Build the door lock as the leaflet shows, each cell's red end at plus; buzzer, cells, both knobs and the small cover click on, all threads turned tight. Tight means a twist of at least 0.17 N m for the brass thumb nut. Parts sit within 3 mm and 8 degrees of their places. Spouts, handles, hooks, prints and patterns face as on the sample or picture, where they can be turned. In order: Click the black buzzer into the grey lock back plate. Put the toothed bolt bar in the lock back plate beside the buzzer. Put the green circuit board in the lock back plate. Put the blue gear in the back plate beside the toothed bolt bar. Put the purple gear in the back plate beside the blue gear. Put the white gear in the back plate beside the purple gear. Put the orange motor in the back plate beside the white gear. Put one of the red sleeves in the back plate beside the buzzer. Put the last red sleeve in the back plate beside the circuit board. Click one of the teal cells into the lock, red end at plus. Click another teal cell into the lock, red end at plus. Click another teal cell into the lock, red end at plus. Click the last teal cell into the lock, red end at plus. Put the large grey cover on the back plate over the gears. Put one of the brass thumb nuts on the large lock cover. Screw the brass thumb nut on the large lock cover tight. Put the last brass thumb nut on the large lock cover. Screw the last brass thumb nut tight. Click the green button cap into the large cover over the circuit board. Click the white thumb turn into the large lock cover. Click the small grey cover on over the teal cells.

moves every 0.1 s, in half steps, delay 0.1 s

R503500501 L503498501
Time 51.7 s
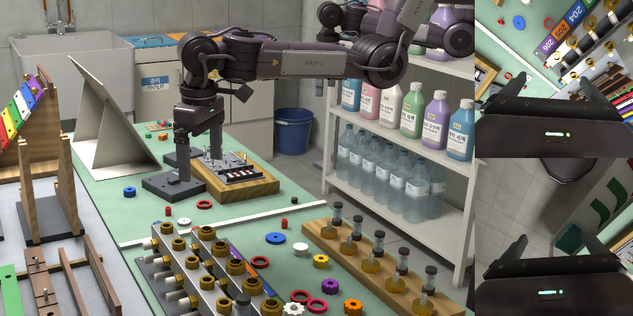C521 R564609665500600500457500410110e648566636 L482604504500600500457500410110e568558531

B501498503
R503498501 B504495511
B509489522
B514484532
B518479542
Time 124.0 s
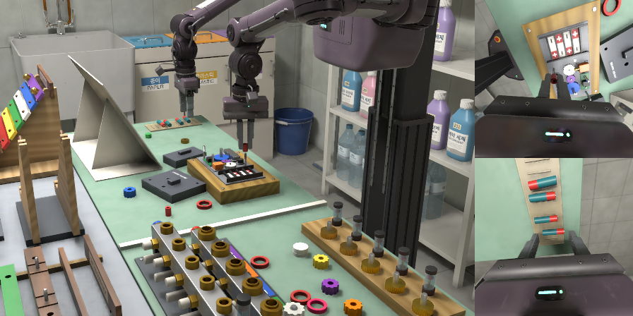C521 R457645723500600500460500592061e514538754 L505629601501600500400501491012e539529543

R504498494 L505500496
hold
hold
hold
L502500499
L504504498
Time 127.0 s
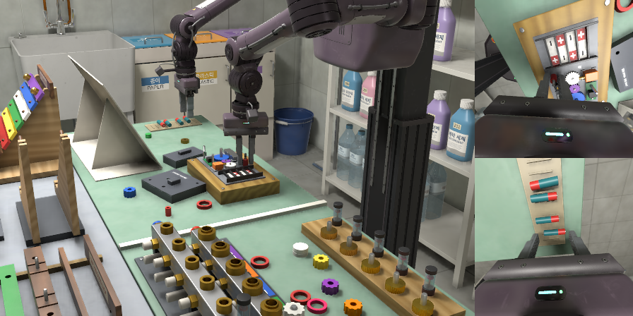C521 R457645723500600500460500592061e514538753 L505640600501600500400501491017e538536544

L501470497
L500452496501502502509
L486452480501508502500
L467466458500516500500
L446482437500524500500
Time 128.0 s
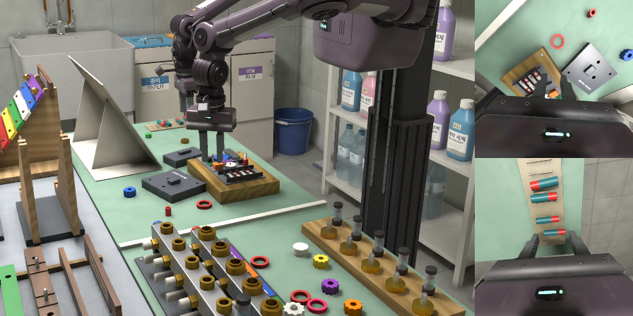C521 R457645723500600500460500592061e514538753 L482629575501600500403501526026e541526542

L426524413501536502500
L429544414500534500500
L440554429498528501500
L456554450499522503500e468580559
L477540471499514503500e480570547
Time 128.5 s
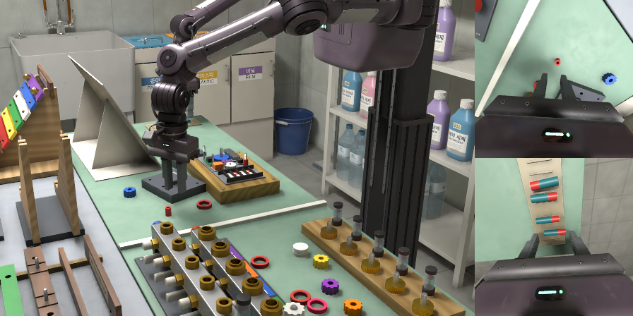C521 R457645723500600500460500592061e514538754 L463639553501600500416501554026e533535553

L497522488e491542528
L503508496
hold
hold
hold
hold
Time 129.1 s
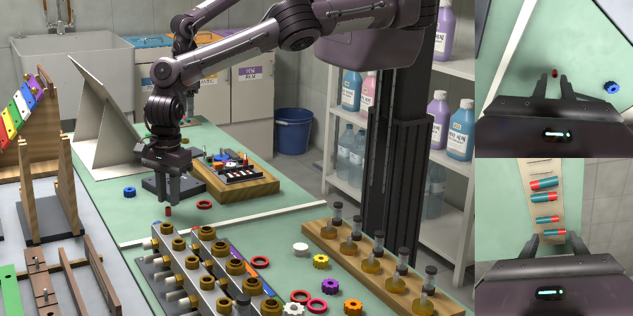C521 R457645723500600500460500592061e514538754 L460644550500600500418500557026e531545559

L507498501
L509498500
L509498500
hold
hold
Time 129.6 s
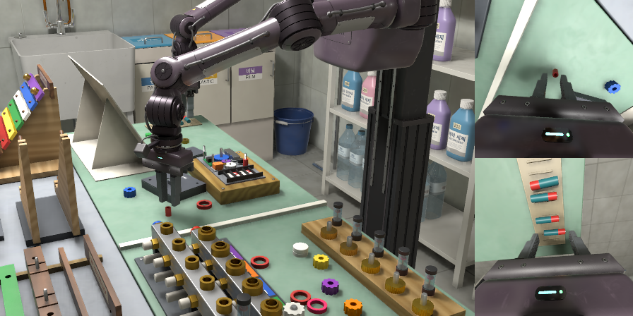C521 R457645723500600500460500592061e514538754 L461644550500600500418500557026e531544558

hold
L502502499
L499508498
L500518500
L502526499
L504522500
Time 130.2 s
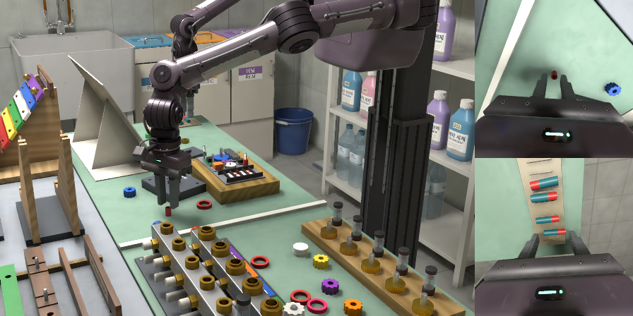C521 R457645723500600500460500592061e514538754 L460646550500600500418500557026e530547561

L506512499
hold
hold
L506498499500500500481
hold
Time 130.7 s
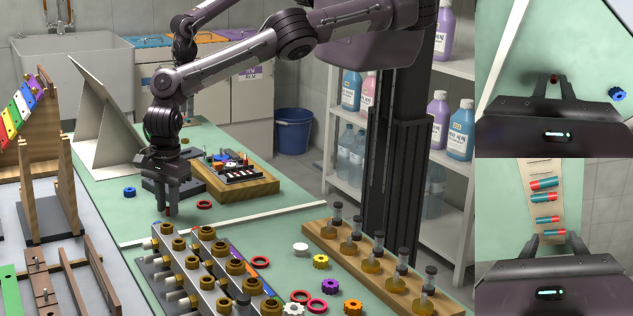C521 R457645723500600500460500592061e514538754 L460650550500600500418500557026e530550563

L507498501
hold
hold
hold
L506498499501500502495
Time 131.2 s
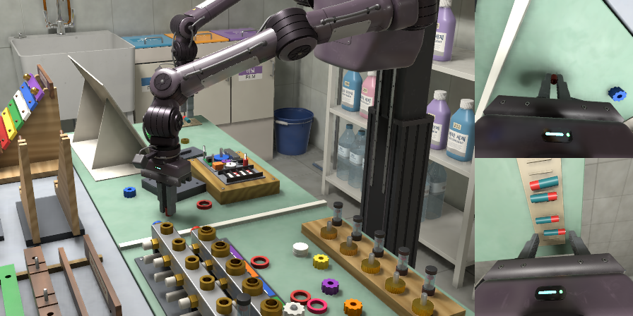C521 R457645723500600500460500592061e514538754 L460650550500600500418501557012e530551564

hold
hold
hold
L507490501
L508480503
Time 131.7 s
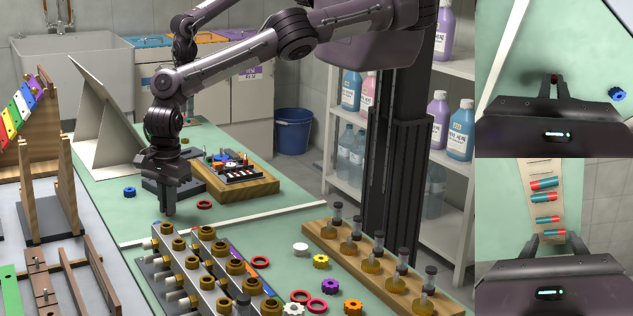C521 R457645723500600500460500592061e514538754 L460650550500600500418500557012e530550563

L511460515
L517442532
L523430562
L530430592
L536442609
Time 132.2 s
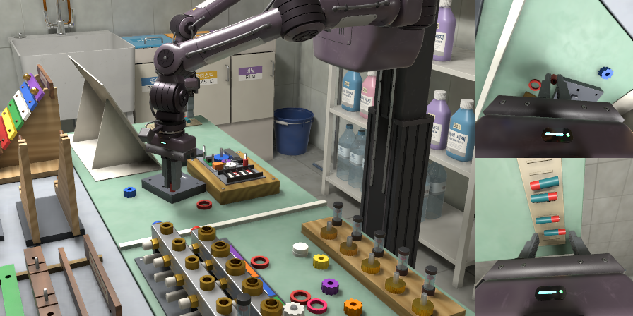C521 R457645723500600500460500592061e514538754 L463636561499600500418499557012e532539554

L537458615
L535476616
L534490614e484492536
Re493498494 L536498614e481500544
L535500612
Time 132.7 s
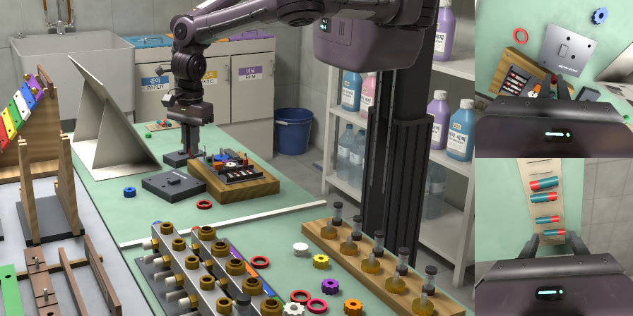C521 R457645723500600500460500592061e514539754 L472629592500600500418500557012e532532555

L530500601
L526502583e484502545
L518502551e488494541
L510506522e493492523
hold
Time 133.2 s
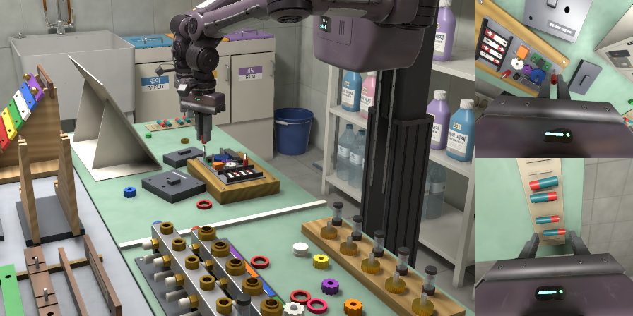C521 R457645723500600500460500592061e514538753 L478629614500600500418500557012e528532566

hold
L504502498
hold
hold
hold
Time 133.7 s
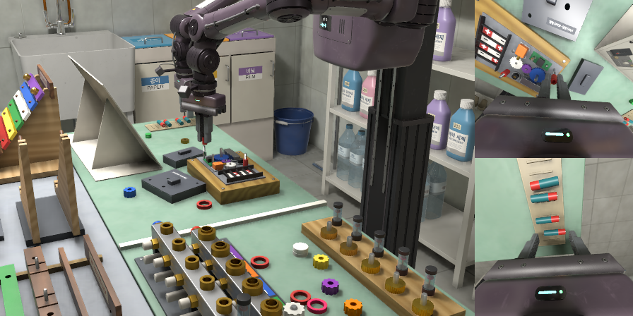C521 R457645723500600500460500592061e514537753 L478630614500600500418500557012e528531567

L501498497
L498498496
hold
hold
L504498500
hold
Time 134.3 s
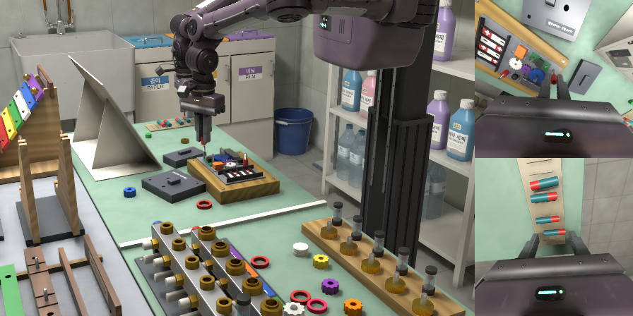C521 R457645723500600500460500592061e514537753 L477630614500600500418500557012e528531567

R502500499
R501508502e490506494 L504502498
R501514502e489506490 L504508498
R502514499e487504491 L504514498
R502510499e489502492 L502520499
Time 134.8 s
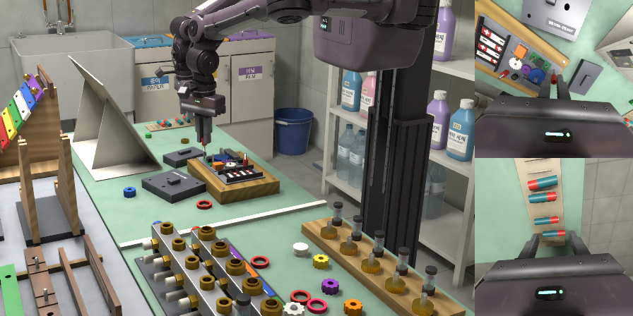C521 R457647723500600500460500592061e513538753 L477631614500600500418500557012e528532567

Re492504493 L503524501
R502498499500500500479 L504522500
L504522500
R504498498 L504522498
L502520499
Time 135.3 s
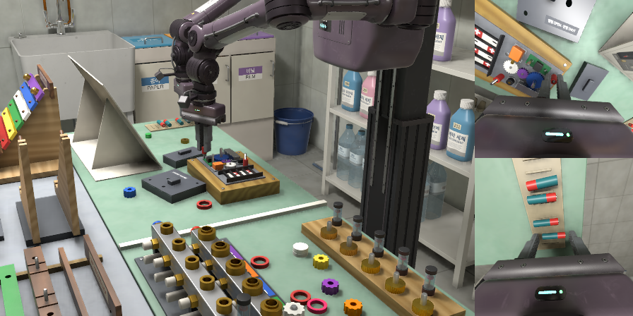C521 R456649723500600500460500592061e512539752 L477637614500600500418500557012e527536568

L502514499
hold
L504500498
hold
hold
R502498499500500500490 L504500498500500500510
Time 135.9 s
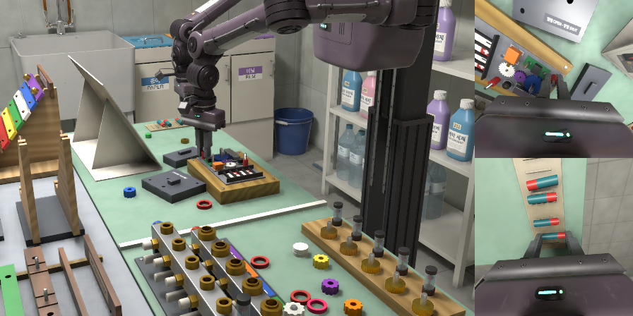C521 R457649723500600500460500592047e512539752 L477640614500600500418500557012e527538569

L504500498500500500506
hold
hold
L509500496
hold
hold
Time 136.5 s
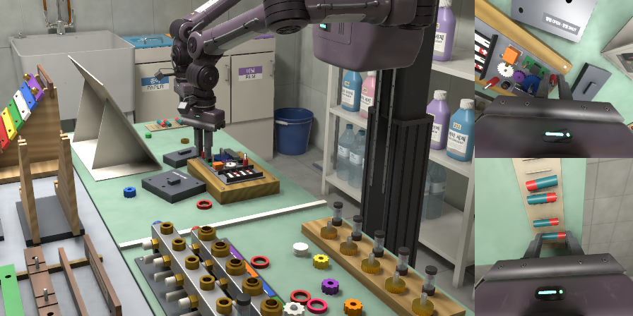C521 R456649723500600500460500592047e512539752 L477640615499600500418499557017e527538569

hold
R504490500 L505492497
R505480497 L505480497
R508460485 L506458495
R515440466 L506444490
R526430437 L514450473500502500500
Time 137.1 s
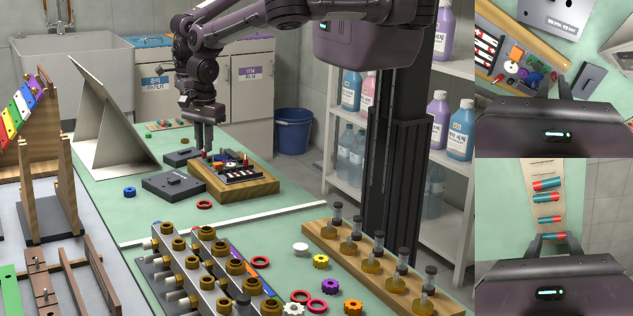C521 R457643721500600500460500592047e514539754 L478634614500600500418500557018e527535567

R535430410 L523464450499504498500
R540442393 L534482422500506500500
R544458386 L543494400500506500500e539480419
R546476386 L547498389500506500500e547480421
R545490388500498500500 L547498389500508500500
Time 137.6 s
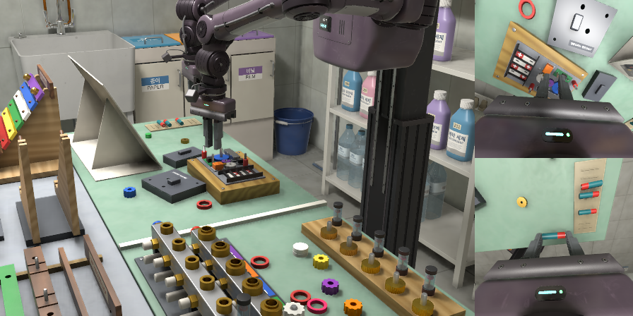C521 R467628695500600500460500592047e511536751 L485628595500600500420500561018e534528551

R545498390 L548500391502508499500
R545500388 L547498389500508500500
R545500388e432486417 L549498388499508498500
R545498388 L547498389499506498500
R544498386 L547500389500506500500
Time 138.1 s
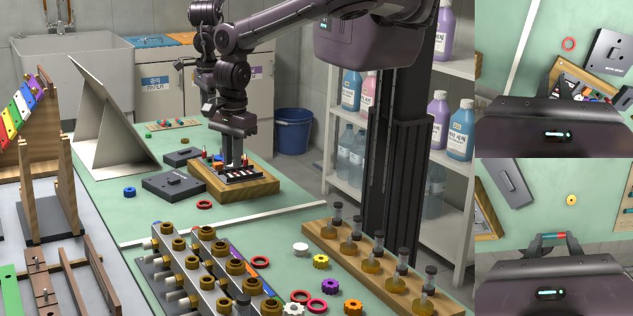C521 R479627664500600501459499591047e493533734 L498628564500600500425500567018e552525530

R545500388 L549500388500508500500e571492458
R545498388 L547498389500508500500e571500462
R545498388500498500500e470492379 L546498392500508500500e570514465
R543498389e480490377 L548500391500506500500
R543498389e492486375 L544500397498506501500e559514479
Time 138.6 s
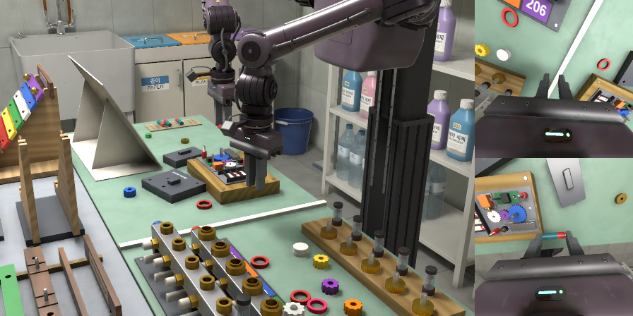C521 R491628633500600501458499591047e480532703 L510628533500600501430499572018e573525518

R545498388e504482377 L536498417497506499500e542518485
R544498391e515492378 L525496442499504498500
R542498392498498501500 L515498471500502500500
R541500394 L504498494
R537502410e532508409
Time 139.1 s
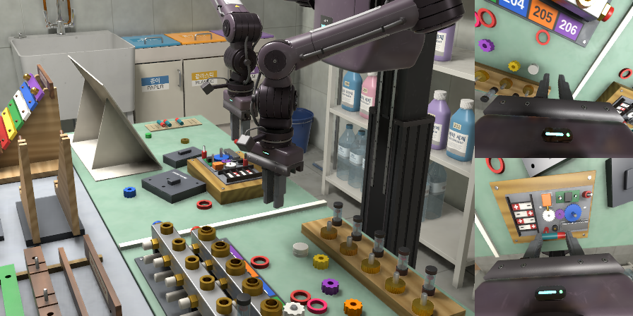C521 R502627601500600501458499591047e483530669 L518628516500600501433499574018e586528514

R530508428e538492420
R518524458e525500450 L502498504
R507538486e511518477
R502532499
R499518503
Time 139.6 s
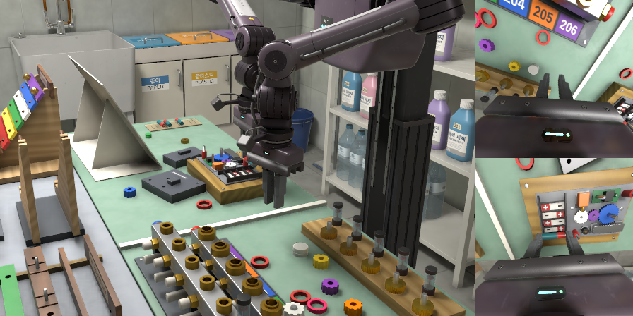C521 R508634587500600501458499591047e490532652 L518628516500600500433500574018e585528514

hold
R502502504
hold
hold
hold
hold
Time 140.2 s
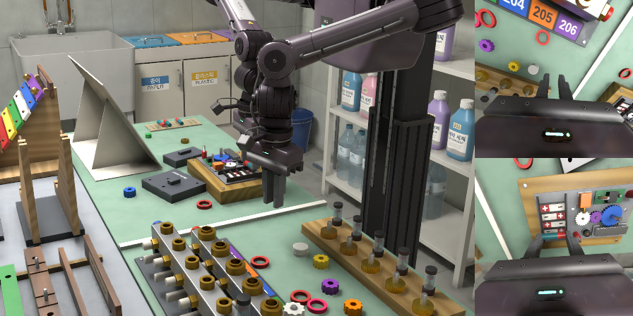C521 R508636587500600500458500591047e490533651 L517628516500600500433500574018e586528514

R500498504
R499498507 L501496506
hold
L500498504
R502500504
L501498502
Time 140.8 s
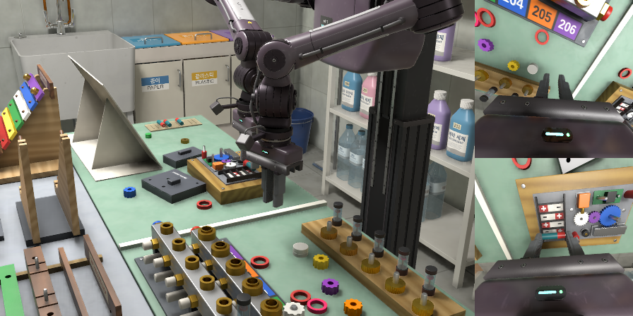C521 R507636588500600500458500591047e490533652 L517628517500600500433500574018e585528514

hold
R502500504
R502502504
R501508502
R501514502
R501514502
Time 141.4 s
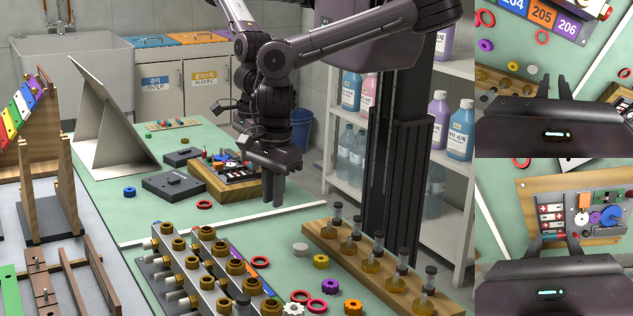C521 R507637588500600500458500591047e490534652 L517628516500600500433500574018e585528514

R501510502
hold
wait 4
R504500503500500500510
R504500503500500500504
hold
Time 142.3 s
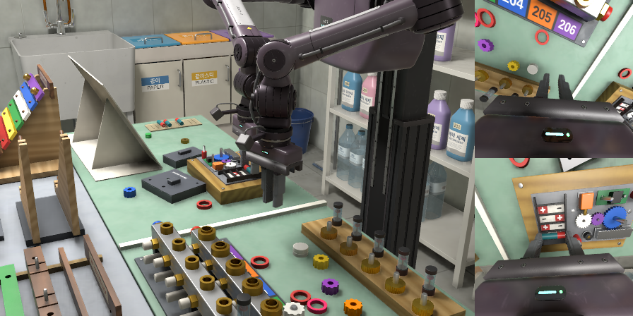C521 R507639588500600500458500591047e490535651 L517628516500600500433500574018e585528514

R501494502
R501488502500500500490
R501490502500500500481
hold
hold
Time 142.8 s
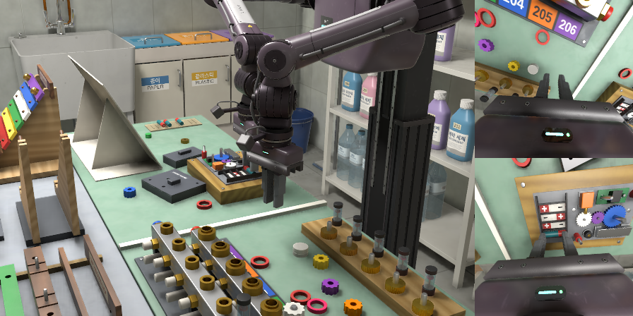C521 R508638588500600500458500591032e490534651 L517628516500600500433500574018e585528514

hold
R501502502
R501508502
R502510504
R502510504
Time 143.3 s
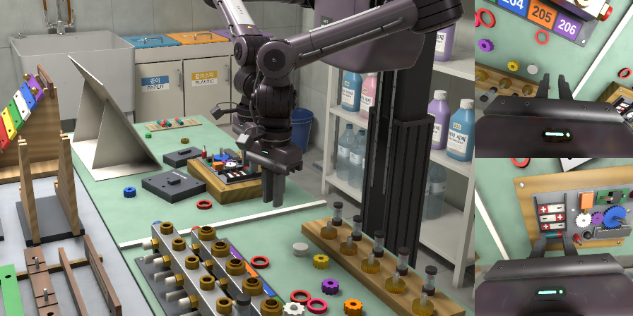C521 R507638588500600500458500591032e490535651 L517628516500600500433500574018e585528514

R502512504
hold
hold
R502506504
R502500504
R502492504
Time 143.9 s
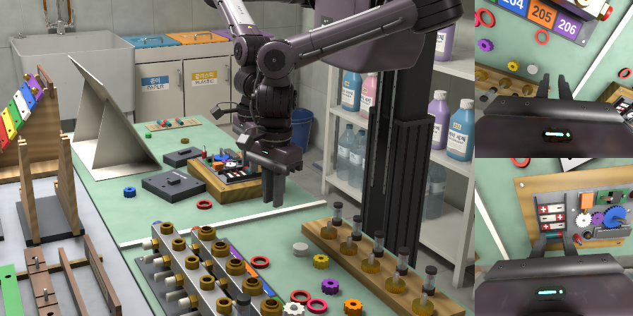C521 R507638588500600500458500591032e490535651 L517628516500600500433500574018e585528514

R500482504
R497466512
R490456525
R473468550500498500500
R456484576500498500529
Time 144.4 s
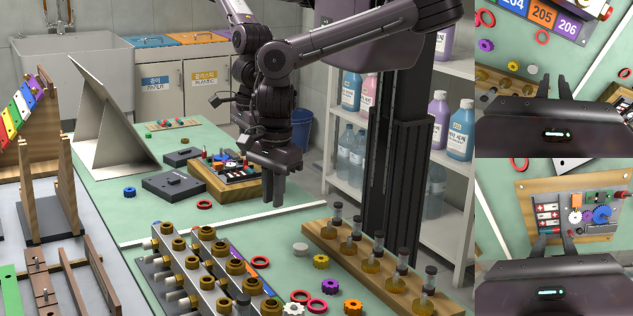C521 R506631591500600500457500590032e488531655 L517628516500600500433500574018e585528514

R446494596e468480588
R443498604500498500500e473482597
R444500606e480488598
R441500605500498500500e489490598
R440498603e497484601
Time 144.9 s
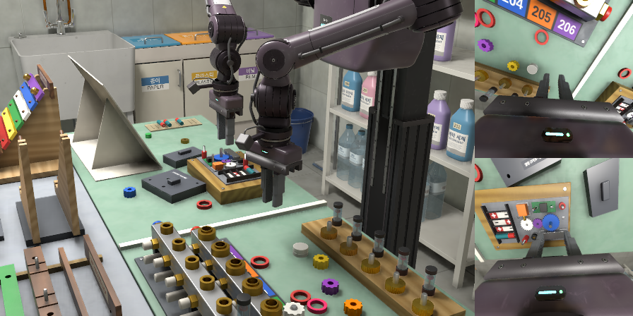C521 R490630618500600500456500590048e481526680 L517628517500600500433500574018e585528514

R441498605500498500500
R442498607
R442500607500498500500
R441500605
R441498605502498499500e525514581
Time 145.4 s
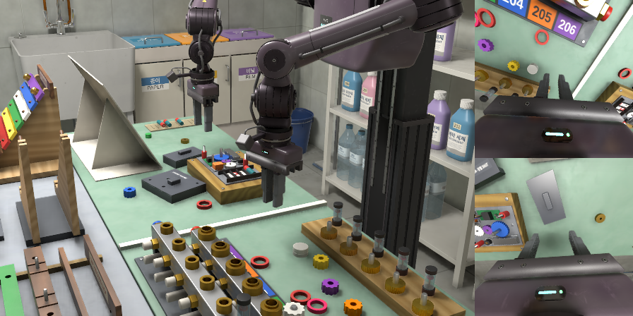C521 R474630647500600499454501589061e483524708 L517628517500600500433500574018e585528514

R441498605e529520579
R441500605500498500500e531524571
R441500605501498502500e532522562
R443500604501498502500e530514550
R443500604e527506538
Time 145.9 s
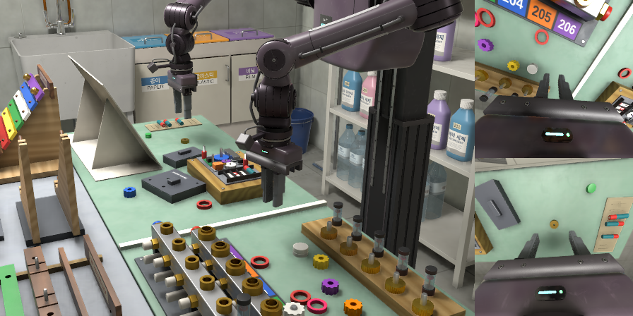C521 R457630675500600500453500588061e492529731 L517628517500600500433500574018e585528514

R442504602500498500500e520512528
R440518603500496500500e509522515
R444538602e503526505
R451552587501498502500e493528494
R460556570e487530486
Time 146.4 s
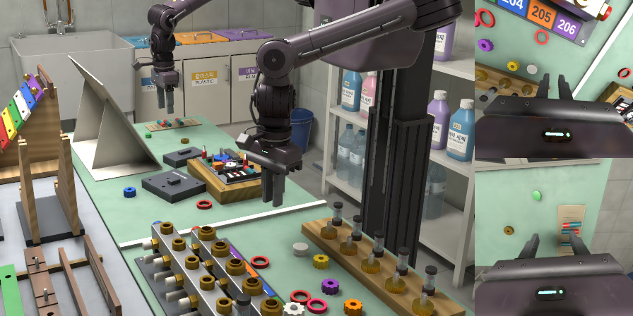C521 R441637704501600499451501587061e497533739 L517628517500600500433500574018e585528514

R478542542
R492524517
R501508502
hold
hold
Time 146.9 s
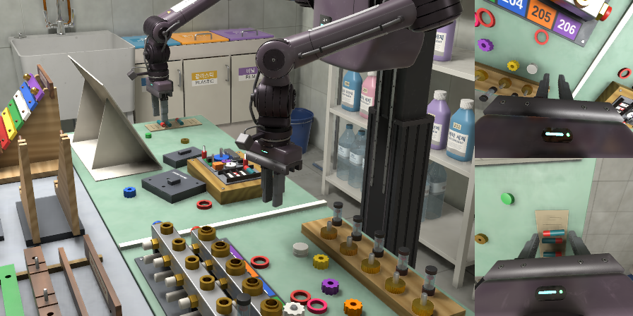C521 R436645711500600500451500587061e496538737 L517628517500600500433500574018e585528514

hold
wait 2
R503498496
hold
R503498496
hold
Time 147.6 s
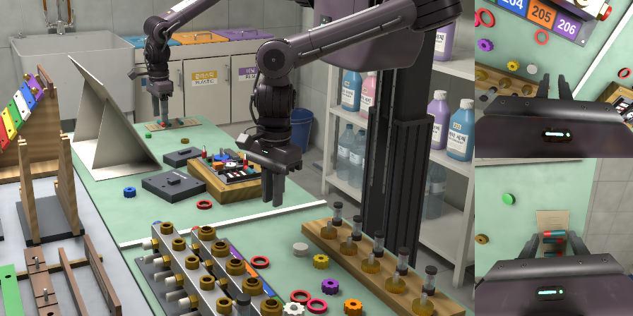C521 R436645711500600500451500587061e496538737 L517628517500600500433500574018e585528514

hold
hold
R501504502
R501512502500502500500
R501516502
R501516502
